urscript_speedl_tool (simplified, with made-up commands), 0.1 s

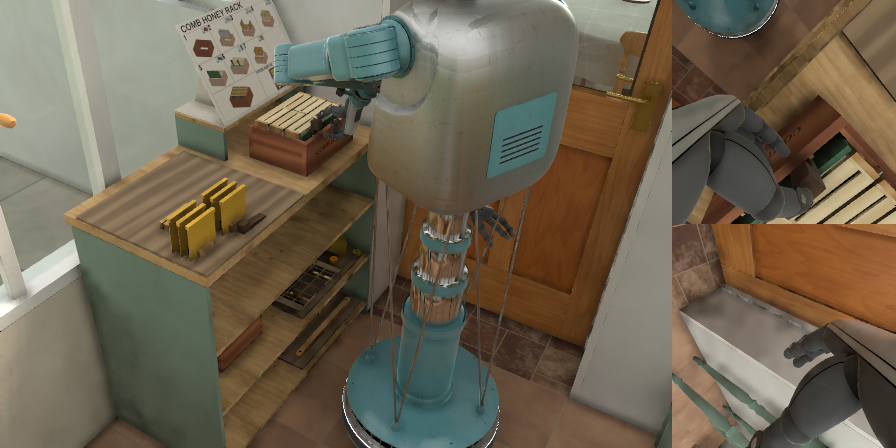R 506 1168 1573, 54 52 -66, 63 27 73, 96, tips 15 -12 123, 21 106 124, 4 106 125. L -8 886 1708, -78 40 48, -34 -92 21, 24, tips 15 -20 124, 15 -74 125, 6 -43 74. Base. Camera 1822, 2 58 81, 100 -3 0

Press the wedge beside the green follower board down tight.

right: speedl(in_tool([0.000, 0.000, 0.000, 0.00, 0.00, 0.00]), a=5)
right: rq_move(0)
right: set_thumb([0.000, 0.000, 0.000])
right: set_index([0.000, 0.000, 0.000])
right: set_middle([0.000, 0.000, 0.000])
left: speedl(in_tool([-0.003, -0.061, 0.036, 0.00, 0.00, 0.00]), a=5)
left: rq_move(191)
left: set_thumb([0.000, 0.000, 0.000])
left: set_index([0.000, 0.000, 0.000])
left: set_middle([0.000, 0.000, 0.000])
set_base([0.000, 0.000, 0.00])
